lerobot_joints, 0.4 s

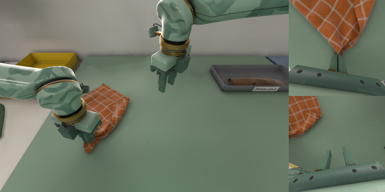R joints 134 18 -116 94 -90 87 -6, 521 -70 1015, 10 0 -100, 72 -69 7, 36. L joints 124 43 -119 129 -110 83 41, 401 176 897, 1 0 -100, -28 -96 -1, 2. Torso joints 248. Base. Head 0 44. Camera 187 0 1286, 72 0 -69, 0 -100 0
{"right_j1.pos": 134.1, "right_j2.pos": 18.4, "right_j3.pos": -115.6, "right_j4.pos": 93.9, "right_j5.pos": -90.0, "right_j6.pos": 87.0, "right_j7.pos": -5.6, "right_grip.pos": 33, "left_j1.pos": 123.5, "left_j2.pos": 43.4, "left_j3.pos": -119.3, "left_j4.pos": 128.7, "left_j5.pos": -110.3, "left_j6.pos": 82.5, "left_j7.pos": 40.8, "left_grip.pos": 2, "t1.pos": 248.3, "forward.pos": 0.0, "left.pos": 0.0, "turn_left.pos": 0.0, "pan.pos": 0.0, "tilt.pos": 44.0}

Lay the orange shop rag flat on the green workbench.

{"right_j1.pos": 130.6, "right_j2.pos": 11.9, "right_j3.pos": -112.4, "right_j4.pos": 87.1, "right_j5.pos": -89.4, "right_j6.pos": 84.7, "right_j7.pos": -12.9, "right_grip.pos": 33, "left_j1.pos": 123.6, "left_j2.pos": 45.3, "left_j3.pos": -119.2, "left_j4.pos": 137.9, "left_j5.pos": -113.6, "left_j6.pos": 83.2, "left_j7.pos": 47.0, "left_grip.pos": 0, "t1.pos": 248.2, "forward.pos": 0.2, "left.pos": 0.0, "turn_left.pos": 0.0, "pan.pos": 0.0, "tilt.pos": 44.1}
